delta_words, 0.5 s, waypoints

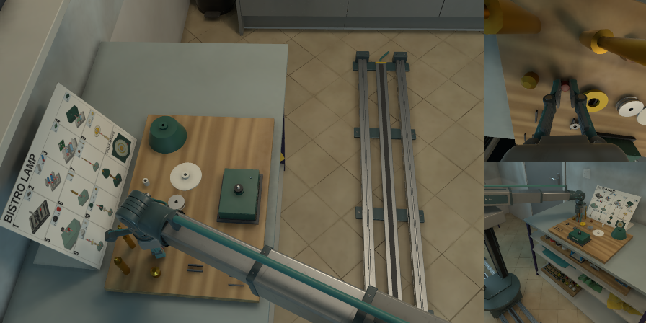R -315 1178 477, 0 100 0, -16 0 99, 15. Base. Camera 1218, -7 85 53, 100 8 0

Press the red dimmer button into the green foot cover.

R right 32 up 51 away 25 tipaway 0 close 7 B500500500
